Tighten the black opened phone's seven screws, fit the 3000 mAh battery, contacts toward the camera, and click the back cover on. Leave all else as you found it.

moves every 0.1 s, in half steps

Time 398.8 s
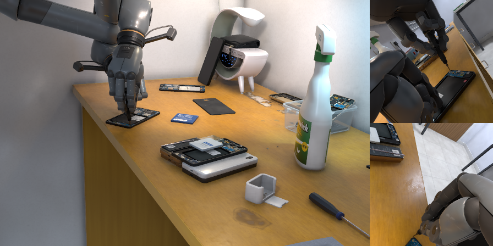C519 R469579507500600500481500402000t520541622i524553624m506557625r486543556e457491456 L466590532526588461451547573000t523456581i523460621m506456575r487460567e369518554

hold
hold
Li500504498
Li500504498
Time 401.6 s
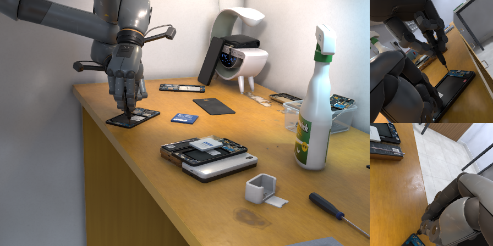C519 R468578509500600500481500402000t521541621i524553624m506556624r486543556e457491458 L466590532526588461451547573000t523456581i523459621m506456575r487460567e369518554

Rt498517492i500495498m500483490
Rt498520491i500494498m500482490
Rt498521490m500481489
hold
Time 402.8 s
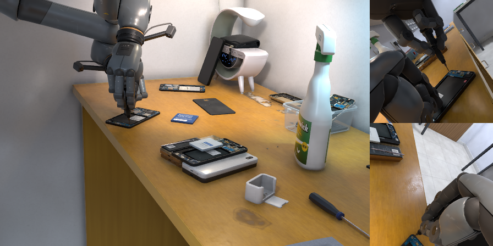C519 R468577509500600500481500402000t521541622i524553624m506556624r486543556e457490457 L466590532526588461451547573000t523456581i523460620m506456575r487460567e369518555

R501504502
R502508500
hold
R500506500
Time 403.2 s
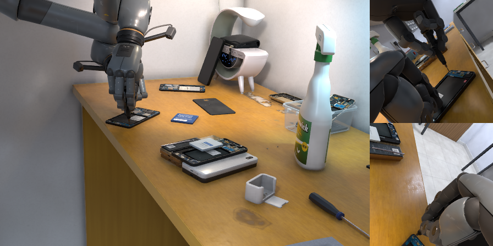C519 R468578509500600500481500402000t521540621i524553624m506556624r486543556e457491458 L466590532526588461451547573000t523456581i523460620m506456575r487460567e369518555

hold
Rt497515494i500497499
R501504502t498518493i500496499m500483491
Rt498520491i500494498m500482489 L500514500
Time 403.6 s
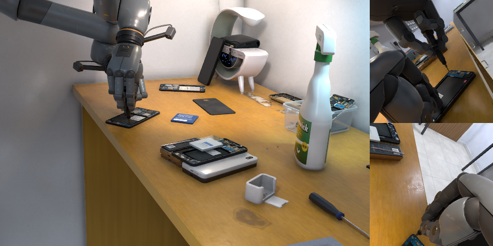C519 R468578509500600500481500402000t521541622i524553624m506556624r486543556e456491458 L466590532526588461451547573000t523456581i523460620m506456575r487460567e369518555

Rt498521490m500481489
Rm500482489
L498512500
hold
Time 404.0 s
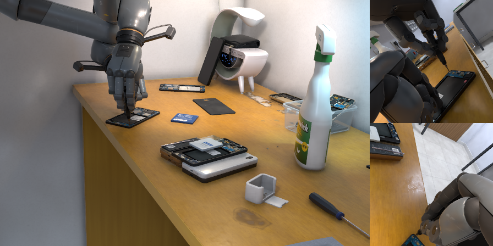C519 R468578509500600500481500402000t521541621i524553624m506556624r486543556e456491458 L466590532526588461451547573000t523456581i523460620m506456575r487460567e369518554

hold
hold
hold
hold
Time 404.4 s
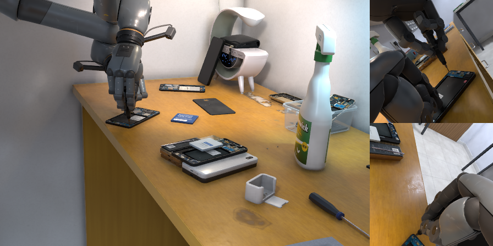C519 R468578509500600500481500402000t521541621i524553624m506556624r486543556e456491458 L466590532526588461451547573000t523456581i523461620m506456575r487460567e369518555

Li500503499
R502504500500504500500
R500506500500530500500 Li500502499
R498508500500562500500
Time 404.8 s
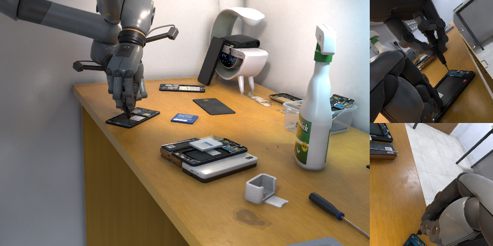C519 R468578509501600500467500406000t521541621i524553624m506556624r486543556e456491458 L466590532526588461451547573000t523457581i523460621m506456575r487460567e369518555

R496508501501590502500e498512489 L500512498
R496508501501608502500e504512474 Li500502499
R498508501500616502500e507514454
R498508501500618502500e511514435
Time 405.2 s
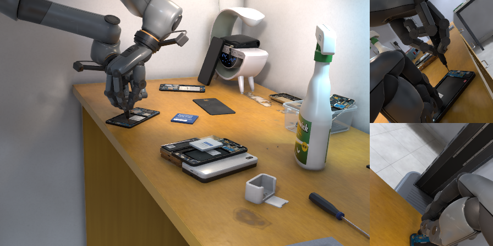C519 R466578509501600500410501456000t521542621i524553624m506557624r486543556e457494452 L466590532526588461451547573000t523456581i523460621m506456575r487460567e369518554

R499508504501618502500e512514416 Li500501499
R501508502501618502500e509512403
R501508502501618502500e503510394 Li500501500
R503508503501618502500e495506392 Li500501500
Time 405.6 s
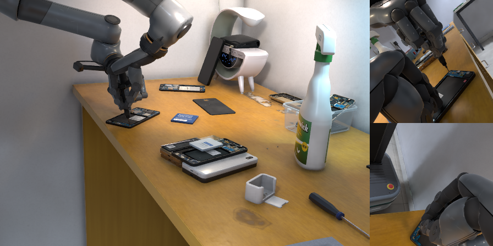C519 R466579510501600500408501539000t521542621i524553624m506557624r486543556e459496433 L466590532526588461451547573000t523456581i523459621m506456575r487460567e369518554

R505508503500616502500e490500397
R505510503500614500500e487494407
R506510501502604500500e480502419
R504510499501592502500e465526432 L498514500i500502499
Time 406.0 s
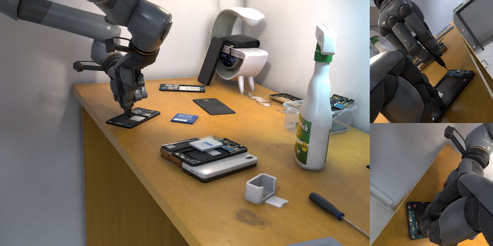C519 R467579511501600499463501593000t521542621i524553624m506557624r486543556e457495414 L466590532526588461451547573000t523456581i523458622m506456575r487460567e369518554

R504510499501588502500e452548443 Li500502499
R504510501502590500500e437566452 Li500502499
R504510501502590500500e423584469
R504510499500596502500e404598487
